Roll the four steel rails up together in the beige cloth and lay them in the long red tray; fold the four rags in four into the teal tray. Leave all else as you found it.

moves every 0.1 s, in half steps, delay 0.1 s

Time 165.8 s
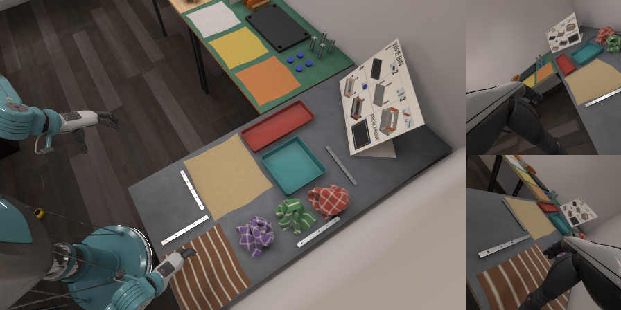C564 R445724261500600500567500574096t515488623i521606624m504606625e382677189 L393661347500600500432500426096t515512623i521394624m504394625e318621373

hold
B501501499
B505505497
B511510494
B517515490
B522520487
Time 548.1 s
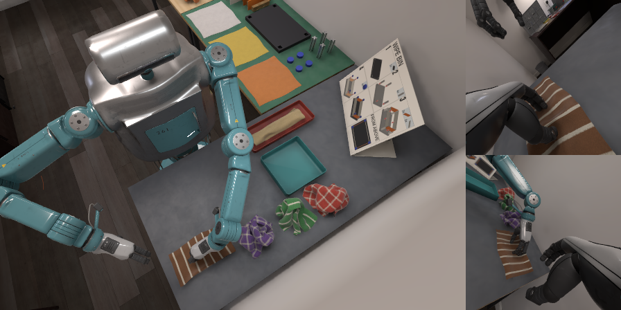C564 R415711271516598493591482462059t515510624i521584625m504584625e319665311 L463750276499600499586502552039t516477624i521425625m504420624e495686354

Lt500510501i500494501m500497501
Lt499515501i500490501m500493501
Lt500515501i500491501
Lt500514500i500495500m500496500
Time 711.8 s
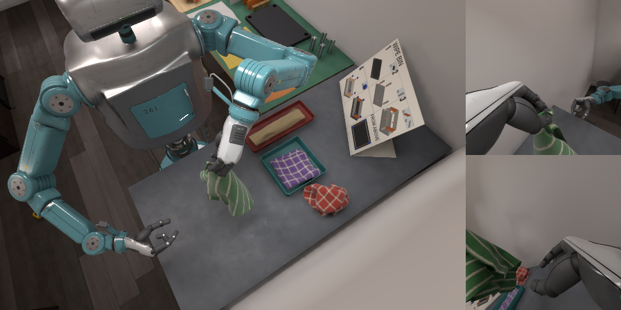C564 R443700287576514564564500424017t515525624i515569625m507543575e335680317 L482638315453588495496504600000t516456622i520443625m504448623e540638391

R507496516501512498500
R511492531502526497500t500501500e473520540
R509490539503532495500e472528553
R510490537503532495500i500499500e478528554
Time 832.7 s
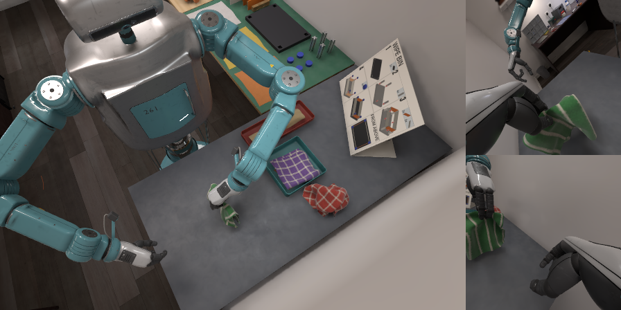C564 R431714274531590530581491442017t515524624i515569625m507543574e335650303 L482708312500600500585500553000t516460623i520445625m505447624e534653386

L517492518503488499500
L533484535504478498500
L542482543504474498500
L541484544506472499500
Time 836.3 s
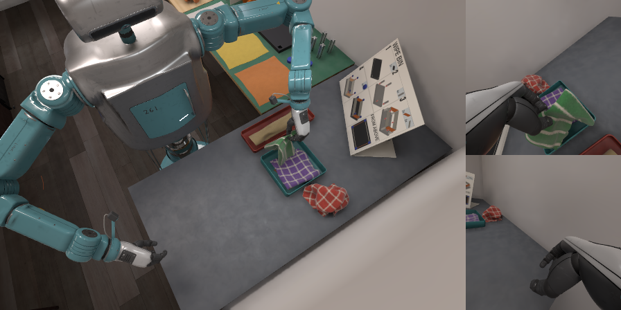C564 R431714274531590530581491442017t515524624i515569625m507543574e335650303 L544704373477596514448475582000t515460623i520445625m505447624e545638458

hold
hold
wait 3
L502492497500504500500
L503482492500508500500
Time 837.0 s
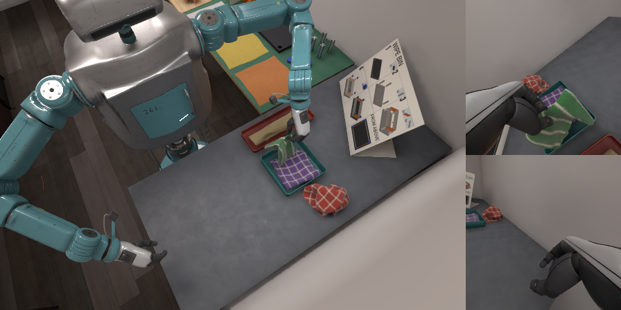C564 R431714274531590530581491442017t515524624i515569625m507543574e335650303 L544704373477596514448476582000t515460623i520445625m505447624e545638458

L504480490500510500500
L505482489500510500500
L505488489500512500500
L506492487500512500500
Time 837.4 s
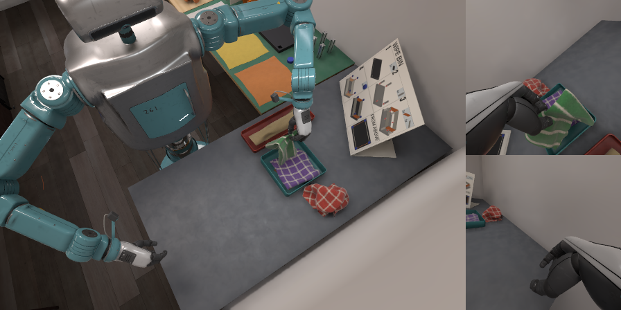C564 R431714274531590530581491442017t515524624i515569625m507543574e335650303 L545700371478596516455476586000t515460623i520445625m505447624e546638456

L510494485500512500500
L507494485499512502500
L504496490
hold
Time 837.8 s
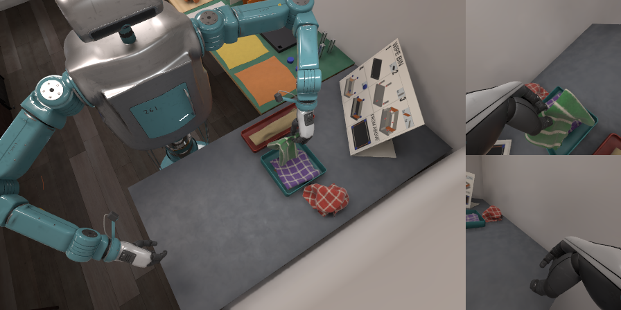C564 R431714274531590530581491442017t515524624i515569625m507543574e335650303 L546699368479596518463476590000t516460623i520445625m505447624e547638454

hold
hold
hold
hold
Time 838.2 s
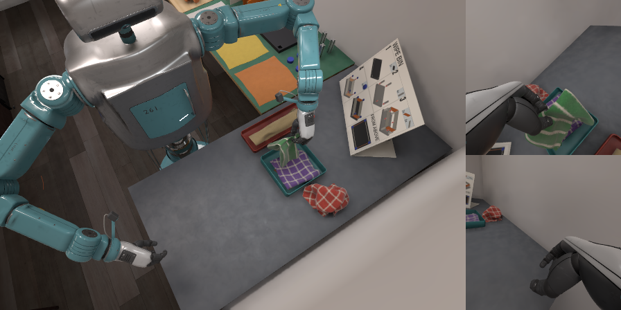C564 R431714274531590530581491442017t515524624i515569625m507543574e335650303 L546699368479596517463476590000t516460623i520445625m505447624e547638454

hold
hold
hold
hold
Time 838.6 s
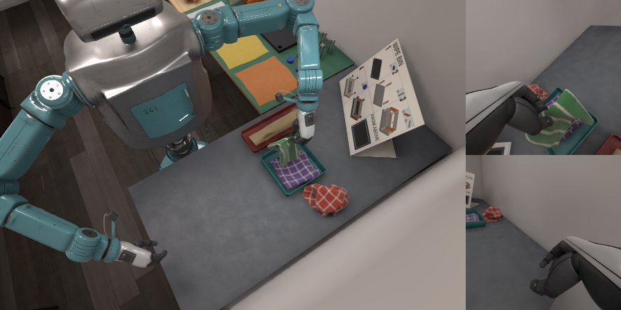C564 R431714274531590530581491442017t515524624i515569625m507543574e335650303 L546699368479596517463476590000t516460623i520445625m505447624e547638454

hold
hold
hold
hold
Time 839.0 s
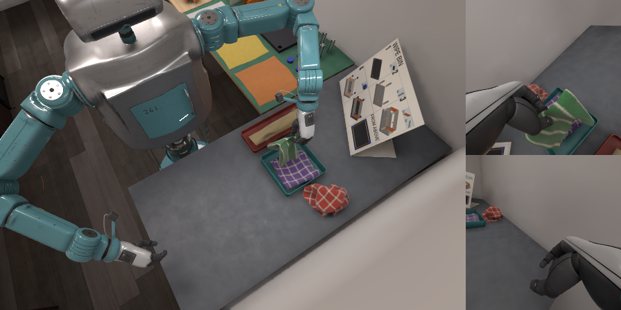C564 R431714274531590530581491442017t515524624i515569625m507543574e335650303 L546699368479596517463476590000t516460623i520445625m505447624e547638454

hold
hold
hold
hold
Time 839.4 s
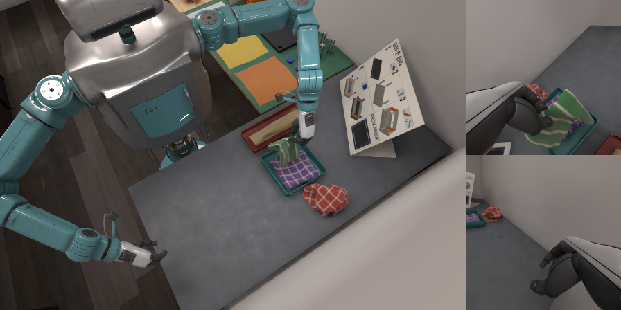C564 R431714274531590530581491442017t515524624i515569625m507543574e335650303 L546699368479596517463476590000t516460623i520445625m505447624e547638454

hold
hold
hold
hold
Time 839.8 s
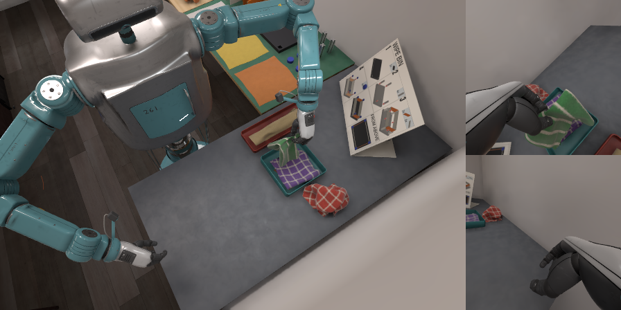C564 R431714274531590530581491442017t515524624i515569625m507543574e335650303 L546699368479596517463476590000t516460623i520445625m505447624e547638454

hold
hold
hold
hold
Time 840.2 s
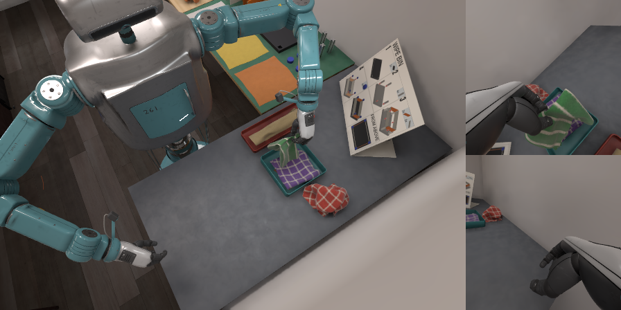C564 R431714274531590530581491442017t515524624i515569625m507543574e335650303 L546699368479596517463476590000t516460623i520445625m505447624e547638454

hold
hold
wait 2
L493502503
L486504508
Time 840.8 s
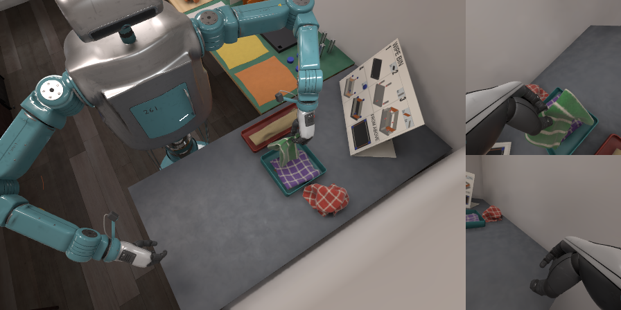C564 R431714274531590530581491442017t515524624i515569625m507543574e335650303 L546699368479596517463476590000t516460623i520445625m505447624e547638454

L482506510
L483506508
L483506508
L483506508
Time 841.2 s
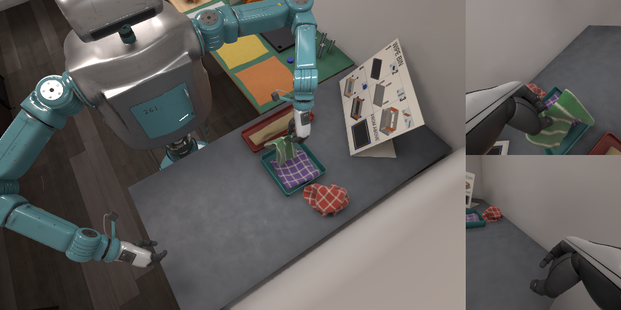C564 R431714274531590530581491442017t515524624i515569625m507543574e335650303 L542700370479596517463476590000t516460623i520445625m505447624e546638456

L484508507
L485510505
L488514504
L491516504
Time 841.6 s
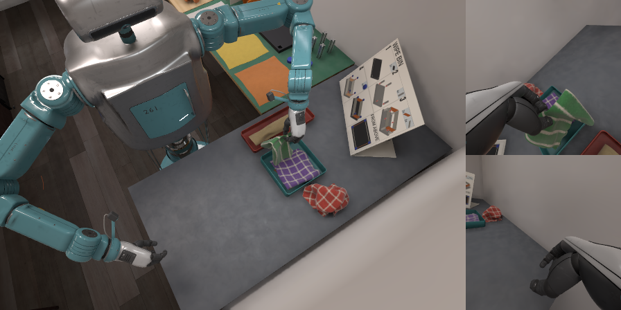C564 R431714274531590530581491442017t515524624i515569625m507543574e335650303 L539702371479596517463476590000t516460623i520445625m505447624e546639457

L494518501
L497520501
L500520500
L503518499501500498500
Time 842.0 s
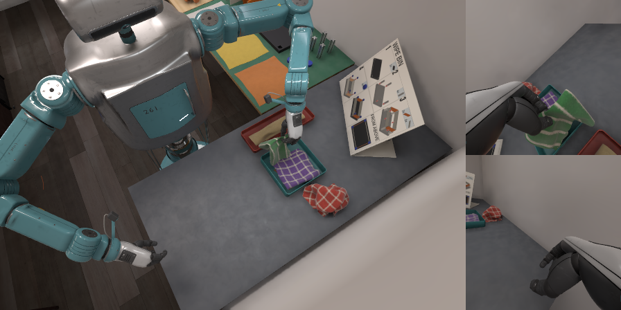C564 R431714274531590530581491442017t515524624i515569625m507543574e335650303 L538705371479596518463476590000t516460623i520445625m505447624e546639456

L506516499
L508514495499498497500
L511512493499498497500
L514512492501496498500
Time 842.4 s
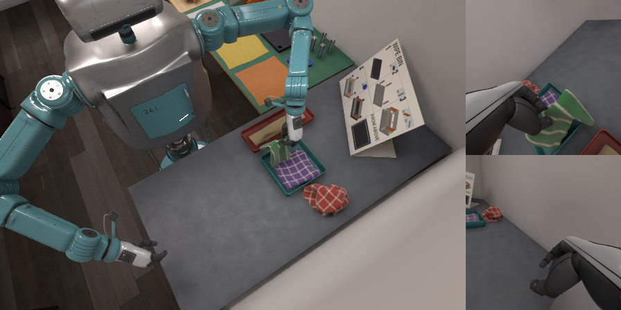C564 R431714274531590530581491442017t515524624i515569625m507543574e335650303 L539709371480597517462476589000t516460623i520445625m505447624e546640455

L516512493502496497500
L516510493502496497500
L516508493502496497500
L515508491502496497500
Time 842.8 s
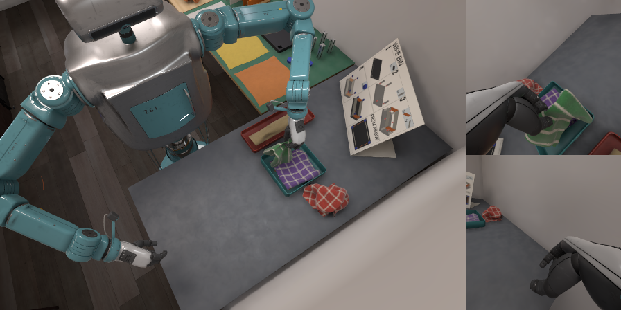C564 R431714274531590530581491442017t515524624i515569625m507543574e335650303 L543712369482597518459476588000t516460623i520445625m505447624e547641452

L515510491500496496500
L515508491499496497500e504496490
L515508491501496498500
L517506492502496497500
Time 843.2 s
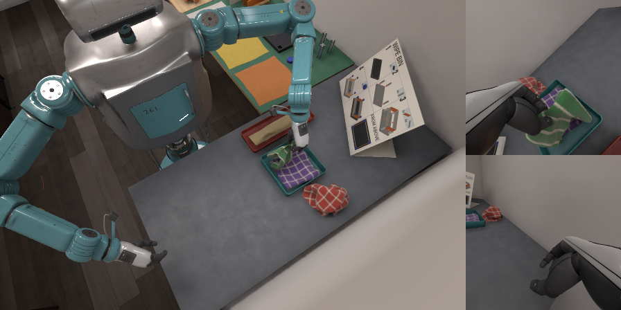C564 R431714274531590530581491442017t515524624i515569625m507543574e335650303 L546714367483597518456476587000t515460623i520445625m505447624e548641450

hold
L503502499
L500500500
hold
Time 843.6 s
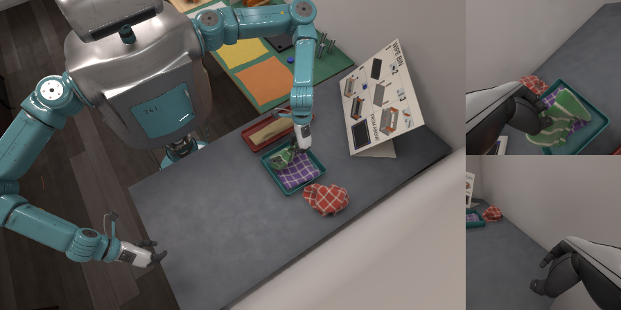C564 R431714274531590530581491442017t515524624i515569625m507543574e335650303 L548715366484597519454476586000t515460623i520445625m505447624e548641449

hold
hold
L501510498503498499500
L502520497
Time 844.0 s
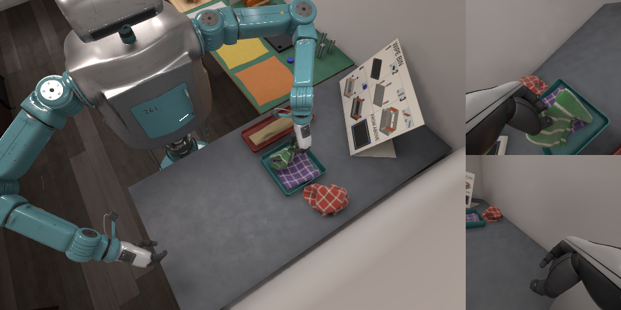C564 R431714274531590530581491442017t515524624i515569625m507543574e335650303 L548715366484597519454476586000t515460623i520445625m505447624e548642448

L503524495506498499500
L505524496506500499500
L504522493506500499500
L506522490506498499500
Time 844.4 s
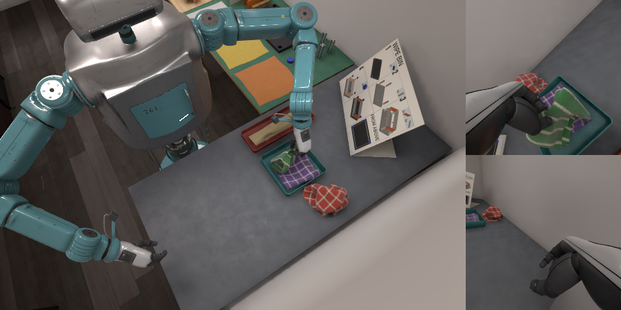C564 R431714274531590530581491442017t515524624i515569625m507543574e335650303 L549720365485596523453473584000t515460623i520445625m505447624e549643444

L507520488506498501500
L510518487506498501500
L508518486504500500500
L510518485504500500500
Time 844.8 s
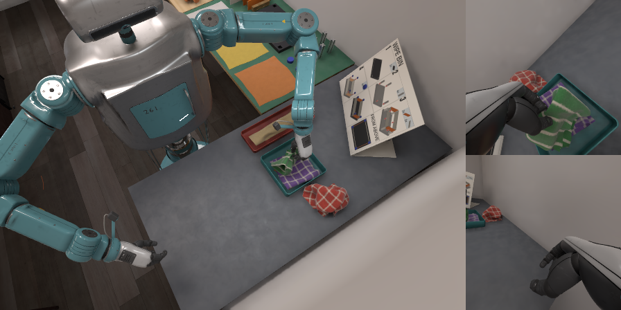C564 R431714274531590530581491442017t515524624i515569625m507543574e335650303 L550723363484595526452469582000t515460623i520445625m505447624e549645440

L510516485
L511514483502500501500
L511514483503500502500
L511514483
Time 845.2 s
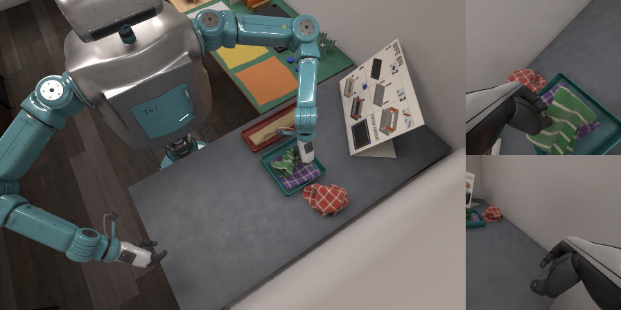C564 R431714274531590529581491442017t515524624i515569625m507543574e335650303 L553727360483594529453466581000t515460623i520445625m505447624e550647433

L511516483
L510516485502498501500
L510516485
L511516483502500501500
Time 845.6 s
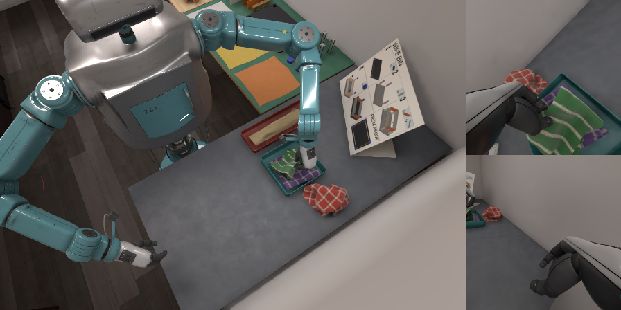C564 R431714274531590529581491442017t515524624i515569625m507543574e335650303 L554730357482594530453465581000t515460623i520445625m505447624e549649429

L510516485
L510514485
L510514485503500499500
L508514484
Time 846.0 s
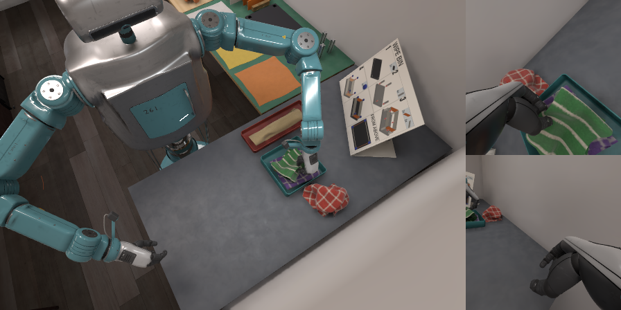C564 R431714274531590530581491442017t515524624i515569625m507543574e335650303 L556733353481593531453464580000t515460623i520445625m505447624e549651425

L504510490
L502504497e500496493
hold
hold
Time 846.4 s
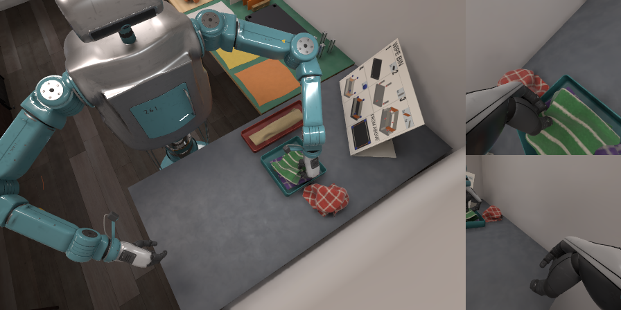C564 R431714274531590529581491442017t515524624i515569625m507543574e335650303 L558736351482593532453463580000t515460623i520445625m505447624e548651421

hold
L501500498497500498500
L503502499490500496500t502484494i500511496m499503498
L503504499489500495500t500497499i500501499m499497500
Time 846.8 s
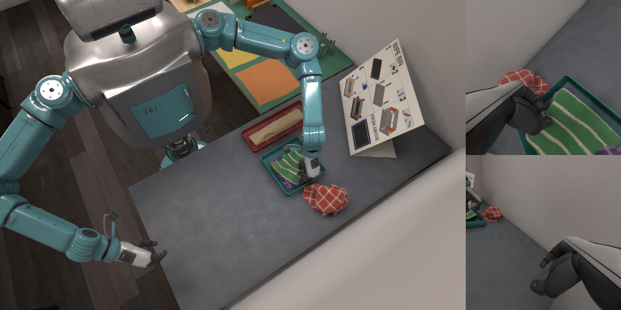C564 R431714274531590530581491442017t515524624i515569625m507543574e335650303 L558736351483594531453465581000t515460623i520445625m505447624e549651422

L501504498490500494500t500504501i501497501m499495501
L502502497490500494500t500510501i500491501m500491501
L502502497490500494500t500507501i500495500m500495500
L502500497490500494500t500509501i500492500m500493500
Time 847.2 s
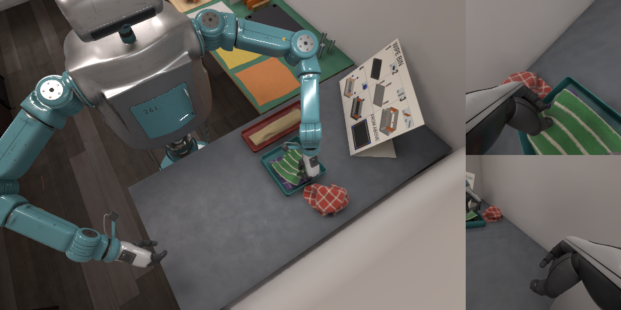C564 R431714274531590530581491442017t515524624i515569625m507543574e335650303 L558736350486596524452472583007t515463624i521442625m504441625e549652425

L500500496490500494500t500502500i500499500m500499500
L503500495490500494500t500505500i500495500m500495500
L503502495489500495500t500502500i500499500m500498500
L503500495489500495500t500506500i500495500m500495500
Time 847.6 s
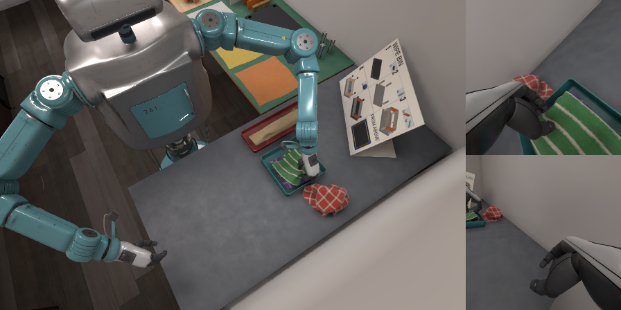C564 R431714274531590530581491442017t515524624i515569625m507543574e335650303 L559737349491598517450481585019t515470624i521436625m504436625e549652427

L502500497490500494500t500502500i500498500m500498500
L502500497490500494500t500505500i500494500m500495500
L502502497490500494500t500504500i500496500
hold
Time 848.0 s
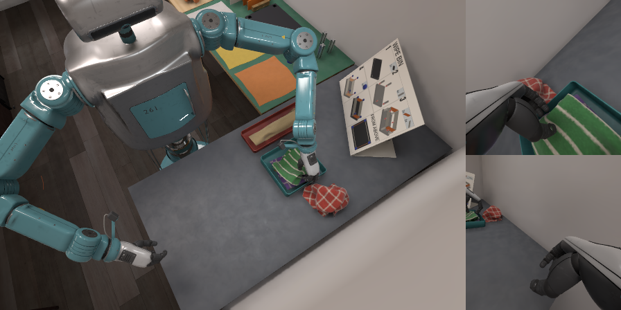C564 R431714274531590530581491442017t515524624i515569625m507543574e335650303 L560737348495599509450490586028t515474624i521432625m504432625e549653430

hold
hold
L500500500
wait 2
L502486497498500499500i500499500m500499500
L503472495495500497500t500501500
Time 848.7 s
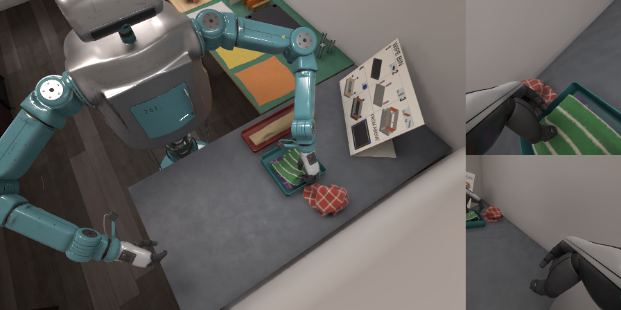C564 R431714274531590530581491442017t515524624i515569625m507543574e335650303 L560737347497600506450493586034t515478624i521429625m504429625e548653431

L507466497495500497500
L508468498497500498500
L508468498497500498500
L508468498
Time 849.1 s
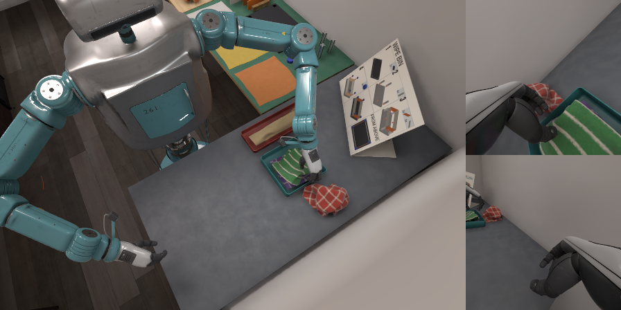C564 R431714274531590530581491442017t515524624i515569625m507543574e335650303 L562730346499600503450497586036t515478624i521428625m504428625e549651433

L510468499498500499500
L511466497498500499500
L510468499498500499500
L510470499498500499500
